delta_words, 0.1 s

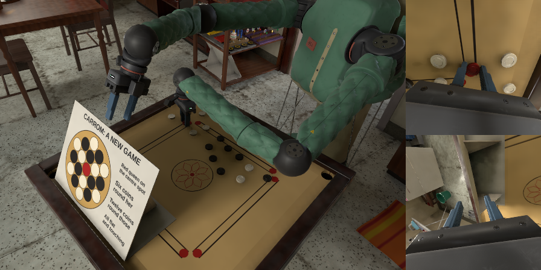R -223 512 659, -35 87 -36, 60 50 62, 50. L -60 806 1003, 0 100 0, -48 0 88, 30. Base. Camera 819, 1 66 75, 100 -2 0

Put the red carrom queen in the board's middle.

R right 0 L right 0 tipaway 0 close 6 B500500500
